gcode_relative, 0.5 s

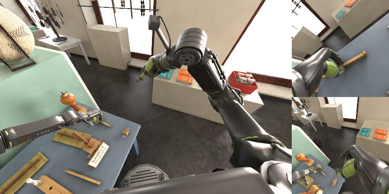R 444 -33 1172, 3 68 -73, 95 -25 -19, 19, tips 15 23 124, 15 71 125, 6 43 74, -10 40 66, -22 39 60. L 492 276 777, 1 0 -100, -87 50 -1, 4, tips 15 -38 124, 24 -56 125, 6 -57 125, -10 -40 63, -21 -39 57. Base. Head -8 48. Camera 102 -10 1419, 66 -10 -74, -14 -99 0

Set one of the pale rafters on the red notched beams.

T2 G91 G1 X0.8 Y0.1 Z75.7 A0.0 B0.0 C0.0 S0.0
T2 M100 (ring) 0.1 0.1 -3.9
T2 M100 (little) -0.1 -0.8 -3.6
